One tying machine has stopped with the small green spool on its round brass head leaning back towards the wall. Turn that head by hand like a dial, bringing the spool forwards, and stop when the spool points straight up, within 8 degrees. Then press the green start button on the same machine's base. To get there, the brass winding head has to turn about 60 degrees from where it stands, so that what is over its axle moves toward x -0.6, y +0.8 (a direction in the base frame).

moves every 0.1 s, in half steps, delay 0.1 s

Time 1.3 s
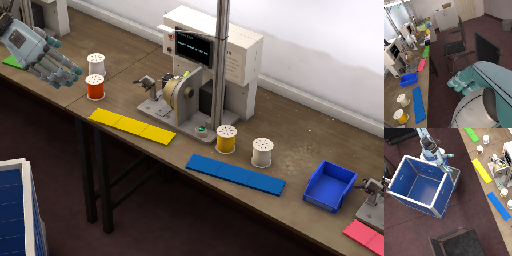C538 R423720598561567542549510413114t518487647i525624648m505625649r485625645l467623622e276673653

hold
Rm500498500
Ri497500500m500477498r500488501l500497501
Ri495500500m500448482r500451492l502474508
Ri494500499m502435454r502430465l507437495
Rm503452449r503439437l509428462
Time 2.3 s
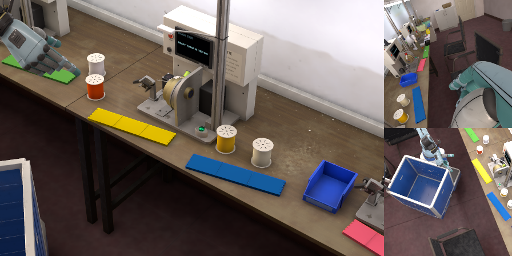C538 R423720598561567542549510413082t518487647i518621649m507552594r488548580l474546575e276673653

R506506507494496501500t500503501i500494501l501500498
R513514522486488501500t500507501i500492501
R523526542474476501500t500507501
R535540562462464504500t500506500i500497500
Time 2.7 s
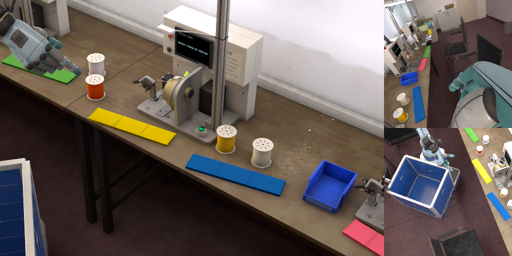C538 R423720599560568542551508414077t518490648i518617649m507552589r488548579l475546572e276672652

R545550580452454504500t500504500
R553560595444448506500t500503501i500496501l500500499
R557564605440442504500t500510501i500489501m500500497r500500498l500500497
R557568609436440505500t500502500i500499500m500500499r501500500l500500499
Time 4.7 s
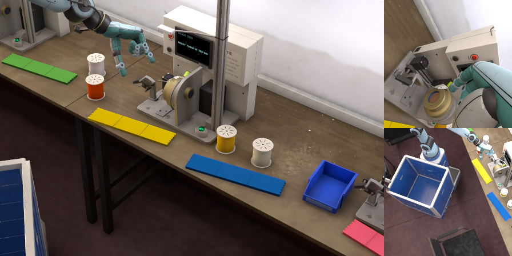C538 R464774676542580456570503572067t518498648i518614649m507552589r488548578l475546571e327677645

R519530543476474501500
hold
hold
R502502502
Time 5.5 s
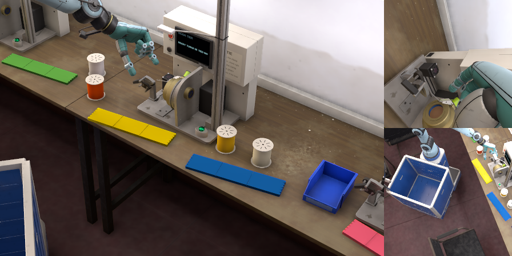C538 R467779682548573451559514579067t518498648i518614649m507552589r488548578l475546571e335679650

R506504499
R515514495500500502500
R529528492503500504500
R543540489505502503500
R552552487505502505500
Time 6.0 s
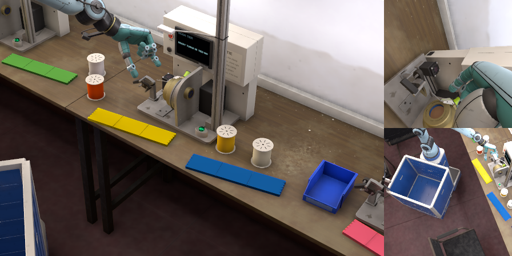C538 R470781682547574452559515579067t518498648i518614649m507552589r488548578l475546571e337679650

R560556485505502505500
R562554483
R560546483
R554534483502500502500
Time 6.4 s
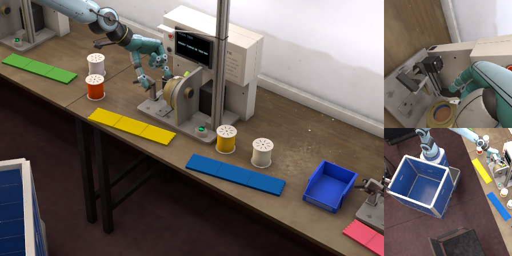C538 R479790680544577453559514579067t518498648i518614649m507552589r488548578l475546571e348682652

R546524484
R538518486
R532512487
R525508491
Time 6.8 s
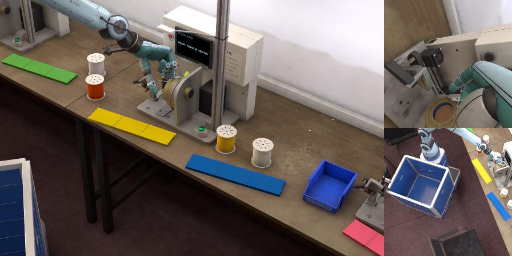C538 R486794677544577454559514579067t518498648i518614649m507552589r488548578l475546571e356685653

R515504495
hold
hold
hold
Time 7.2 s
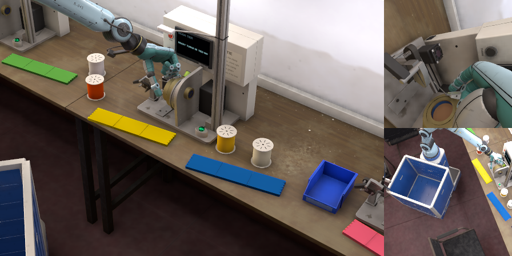C538 R488795676544577454559514579067t518498648i518614649m507552589r488548578l475546571e359686653

hold
R500500500t500504500i500496500
Rt500507500i500493500
R502502500t500510500i500490500
Rt500511500i500490500
Rt500506500i500496500
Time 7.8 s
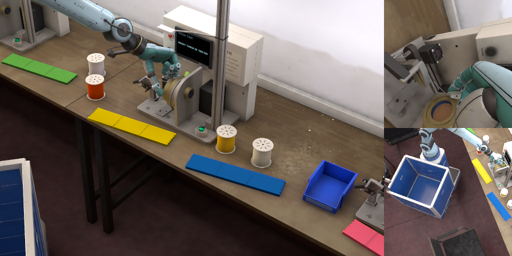C538 R488795676544577454559514579057t518505648i518607649m507552589r488548578l475546571e359686653

Rt500506500i500493500m500500499r500500499l500500499
R500498498505500495500t501516499i501482499m500500496r500500497l500501497
R497498496511500492500t501528497i502470497r500500496l501500497
R497498495518500486500t502530496i503469496m500500496l501501497
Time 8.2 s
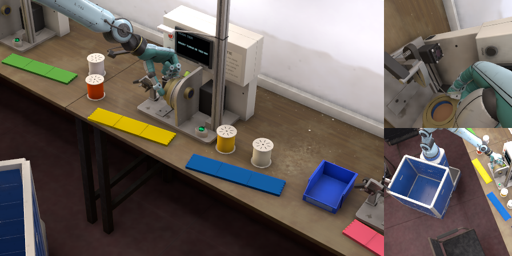C538 R489795676544577455560512579048t518511648i518602649m507552586r488548577l474547569e359686653

R494498493525500483500t502534494i503465494m500500496r500500497l501501497
R494500493530500477500r500500497l501501497
R492500491533500475500m500500496r500500497l500501497e444558469
R492502491537500472500t502531495i502467495m501500496r500501497l500500497
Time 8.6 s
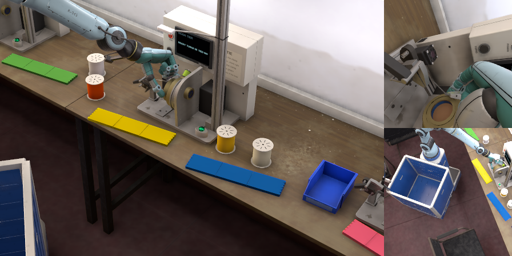C538 R488795676551578464560497580047t518512648i519601649m507552582r488548573l475548565e355689650

R492502491537500472500t502529496i502469496r500501497
R492502491539500469500t502527497i502472497m500500497r500501497l500501497
R492502491537500470500t502524497i502474497m500500497r500501497
R494502491537500470500t502523498i502476498m500501497
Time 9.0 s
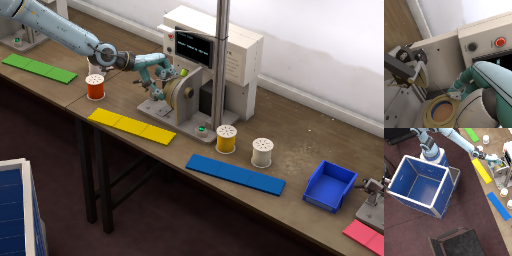C538 R488795676563575480558472577047t518512648i518601649m508552577r489549569l474549562e348697646

R494504491537500472500t502522498i502477498r499501498l500501499
R494504491537500472500r499502499
R494504491539500471500t502525497i502476497
R494506491537500472500t502526497i502474497
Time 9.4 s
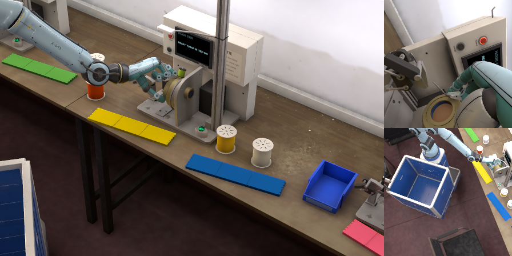C538 R488795675574567494552449569048t518511648i518601649m508553575r488550567l474550561e346702643

R494506493537500472500
R494506493535500472500
R494506493532500475500
R495504495525500481500i501475497
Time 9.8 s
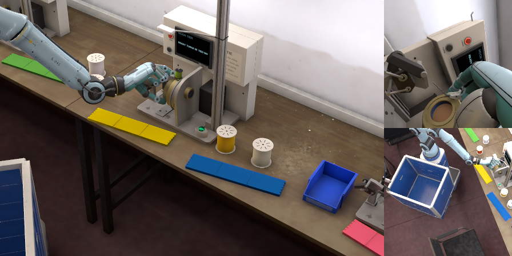C538 R487796675583556506543430557048t518511648i518600649m508553575r488551567l474550561e349708642

R497502496519500486500
R497502496
hold
R498498498502500498500
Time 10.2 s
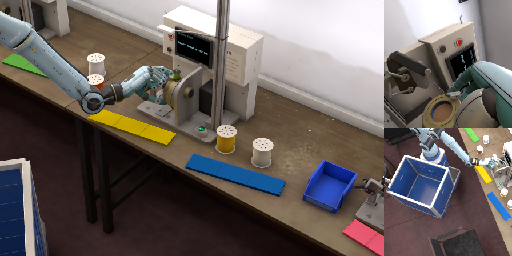C538 R487796674587548511537422550048t518511648i518601649m508553575r488551567l474550561e352712642

Rt502525497
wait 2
Rt501512499i501488499
Rt499500500i500500501
Rt500499500i500501500
hold
R500500500t500499500i500500499
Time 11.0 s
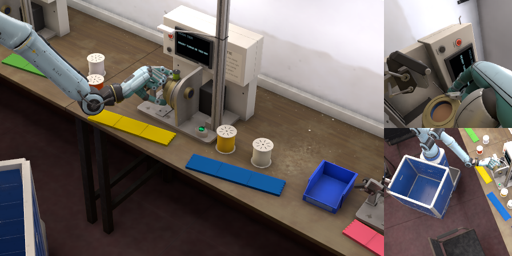C538 R487796674587548512537421549050t518510648i518602650m508553575r488551567l474550561e352713642

Ri500501500
Rt500495500i500505500m500500501r500500501l500500501
Rt500492500i500509500m500499506r500498505l500500503
Rt500490500i500510500m500499507r500499504l501498506
Rm500500507r500498508l502496505
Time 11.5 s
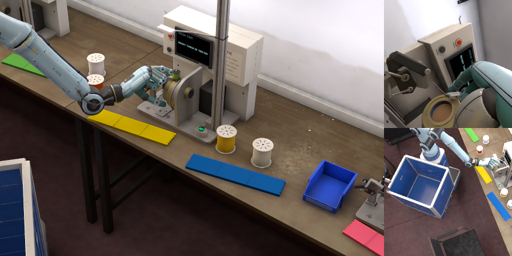C538 R487796674587548511537421549060t518503648i518609649m508552578r488550570l474550563e352713642

Ri500502500m500500507l501498505
Rm499500506r500499506l500499505
Rr500500503l500500503
Rr500500502l500500502
